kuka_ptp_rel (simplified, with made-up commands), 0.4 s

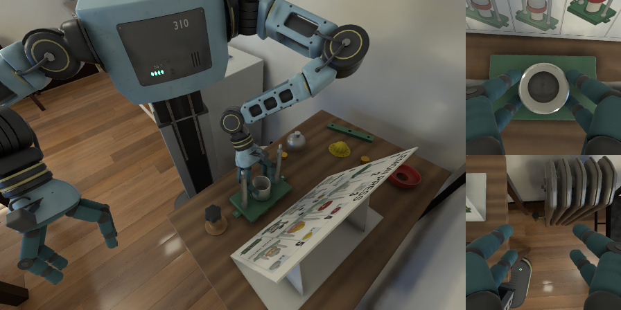R joints 12 76 -10 136 -116 77 -53, 444 -277 260, 49 10 -86, 20 -98 0, 69, tips 19 -43 131, 19 42 131, -19 43 131, -19 -42 131. L joints 80 31 -129 131 -153 85 43, 342 127 64, 49 13 -86, 26 -97 0, 51, tips 19 34 131, 19 -33 131, -19 -33 131, -19 34 131. Torso joints 770. Base. Camera 677 -77 620, -64 23 -73, 42 91 -7

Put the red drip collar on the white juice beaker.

R: GRIP(69.3)
L: PTP_REL {A1 -2.03, A2 -0.56, A3 6.30, A4 4.09, A5 9.19, A6 5.02, A7 4.96}
L: GRIP(52.1)
